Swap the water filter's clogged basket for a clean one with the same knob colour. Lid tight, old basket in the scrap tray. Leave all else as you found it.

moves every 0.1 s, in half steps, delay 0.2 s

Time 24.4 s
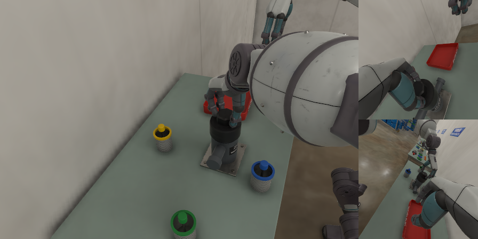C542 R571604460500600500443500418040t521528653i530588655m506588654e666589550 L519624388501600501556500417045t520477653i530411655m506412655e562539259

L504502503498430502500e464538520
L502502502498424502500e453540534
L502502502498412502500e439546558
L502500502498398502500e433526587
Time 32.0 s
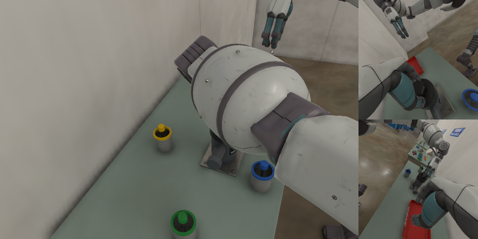C542 R571604460500600500443500418040t521528653i530588655m506588654e666589550 L519623388501600499471499404045t520476653i530410654m505411654e551554263

L504500503502438502500
L504498503500442502500
L504498503500444502500e530444501
L504498503500444502500e518468501
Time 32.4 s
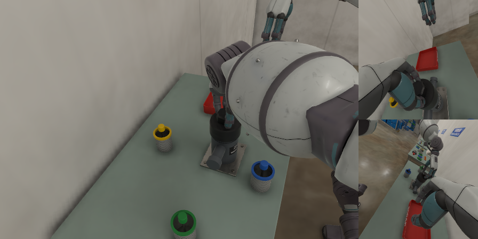C542 R571604460500600500443500418040t521528653i530588655m506588654e665589550 L519623388501600500519500402045t520476653i530410654m505411654e560542259

L504498503500444502500e506490499
L504498503500444502500t507472493e498502500
L504496503500442502500e491510504
L503496505498434502500e475526512
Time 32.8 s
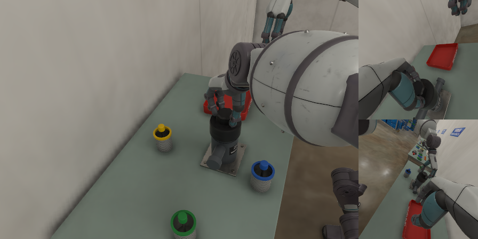C542 R571604460500600500443500418040t521528653i530588655m506588654e666589550 L519623388501600501560500420045t520476653i530409654m505411654e562539259

L503496505498428502500e463536522
L501494504498420502500e450540538
L501494504498408502500e436544561
L501492504498406502500e439520580
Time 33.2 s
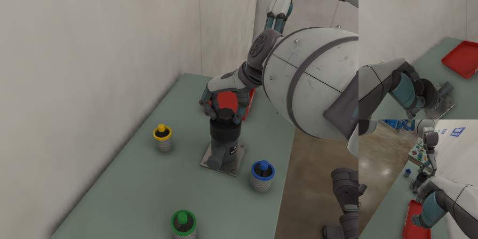C542 R571604460500600500443500418040t521528653i530588655m506588654e665589550 L519623388501600501589499455045t521476653i530409654m505411654e555546262

L501496504497440504500e461504560
L500496502495478503500
hold
hold
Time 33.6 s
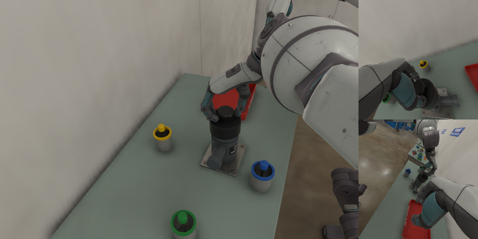C542 R571605461500600500443500418040t521528653i530588655m506588654e665589550 L519622389500600501600500498045t523475653i530408655m505411654e547549273

R486506479t500501500 L500486500500500500500t501473494e498508498
R469512458i500499500m500499500 L500472502e493526493
R453518434 L498456500e492534490
R441520420 L493444495500502500500e498522489
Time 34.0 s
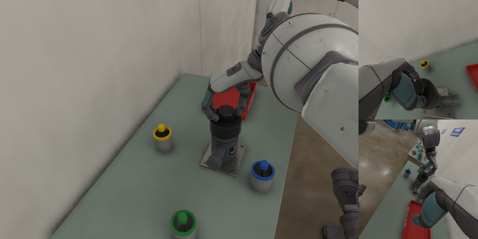C542 R568605456500600500443500418039t522528653i530588655m506588654e660590549 L520619389500600500600500498045t523475653i530409655m505411654e546551272

R439522412 L475444481500506500500e513506474
R439522412 L456456465500510500500
R439520412e390504466 L434474449500512500500
R437522411e393502460 L421490441500512500500
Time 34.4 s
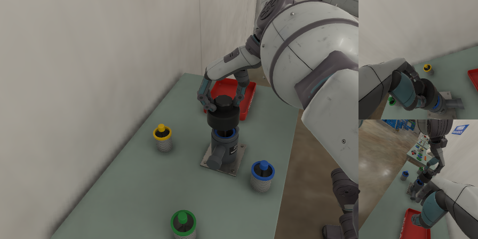C542 R556610439501600500443500418038t522529653i530587654m506587654e637592545 L515609385500600500600500494045t522475653i530409655m505411654e548554267

R437522411 L414500435500512500500
R437522411 L414502435500512500500
R437522411 L414500435502512500500e527528454
R437522413500500502500 L414500435502512500500e526522460
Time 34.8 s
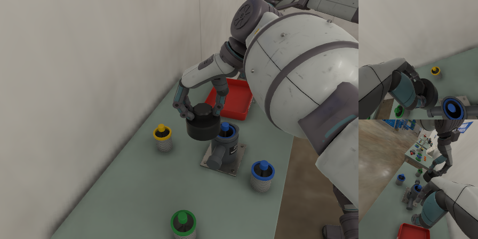C542 R543615421501600500443501418038t522529653i530587654m506587654e614593535 L498608373501600499599499485045t522475653i530409655m505411654e553560256

R439522414e412500439 L414500435502512502500e520522467
R439522414 L416500436500514502500t501473494e515522476
R439520414 L416498436500514502500e512520480
R442522418 L414500437502512502500e509520483
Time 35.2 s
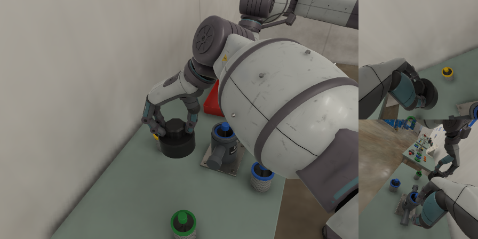C542 R530619402501600500443501418038t522529653i530587654m506587654e595593522 L480608359501600499597499476045t522475653i530409655m505411654e558565250

R453518434 L414500437502512500500e504518491
R466512455 L416500438500512500500e501512496
R482504478 L416498438500512502500e498510500
L416498438500512502500e493510505
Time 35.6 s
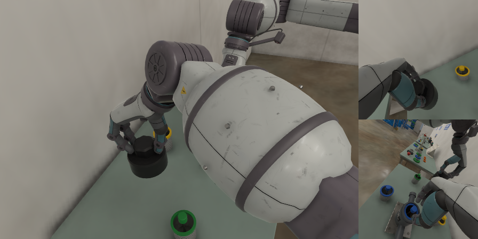C542 R520623387501600500444501417038t522529653i530587654m506587654e583594510 L460608344501600500594499466045t522475653i530409655m505411654e558568248

L416500438500512502500e488512510
L416500438500512502500e485508516
L418502438500512502500e480510521
L421498441500510502500e477510524
